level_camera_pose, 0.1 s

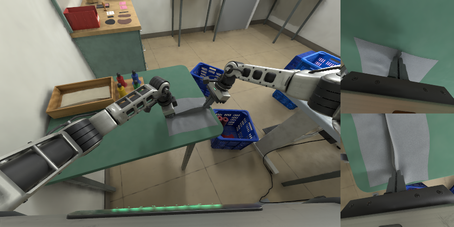R 184 502 416, -33 94 -8, -25 0 97, 2. L 3 526 371, 21 98 6, -25 -1 97, 2. Base. Head -2 54. Camera 541, 0 81 59, 100 0 0
R546626354467594492475500597002 L501632343521598506475499597002 B500500500 E500500

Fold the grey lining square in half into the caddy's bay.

R546626354467594492475500597003 L501631343520598506475500597002
